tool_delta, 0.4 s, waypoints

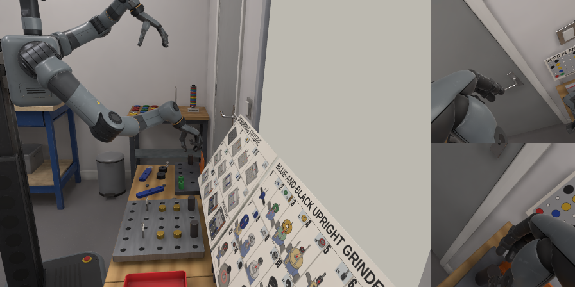R -99 493 1358, 0 100 -1, 93 0 38, 31, tips 16 23 123, 26 70 125, 6 71 125, -13 40 66. L -281 28 1434, 0 100 0, -91 0 -42, 96, tips 17 13 122, 29 -106 123, 6 -107 125, -18 -107 121. Base. Camera 1412, 1 32 95, 100 -4 0

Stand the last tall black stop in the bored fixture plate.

R497501537499501500500t500501500i500500500m500500500r500500500 L500500500500500500500 B500500500
